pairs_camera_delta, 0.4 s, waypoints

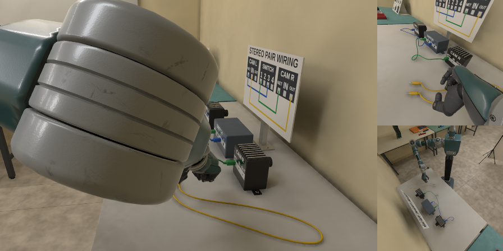R 2 133 674, -31 70 64, 73 -25 63, 13, tips 17 27 106, 18 67 108, 6 43 74, -9 40 66, -22 39 60. Base. Camera 463, 0 -93 -37

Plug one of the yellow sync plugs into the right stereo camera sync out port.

position x=-38 y=+17 z=+55 rotation rx=+3.4 ry=-16.0 rz=-8.7 grip=-1 thumb thumb_x=+0 thumb_y=+0 thumb_z=+0 index index_x=+0 index_y=+0 index_z=+0 middle middle_x=+0 middle_y=+0 middle_z=+0 ring ring_x=+0 ring_y=+0 ring_z=+0 little little_x=+1 little_y=+0 little_z=+0 | base forward=+0 left=+0 turn_left=+0.0
